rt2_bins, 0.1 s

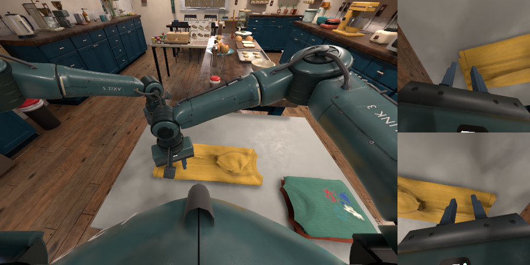R 338 72 891, 2 -1 -100, -32 95 -2, 34. L 502 151 888, 0 0 -100, -55 -84 0, 34. Base. Head 0 46. Camera 110 0 1300, 69 0 -72, 0 -100 0

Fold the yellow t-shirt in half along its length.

0 130 139 126 128 128 115 176 129 128 126 128 128 142 177 128 128 128 128 128
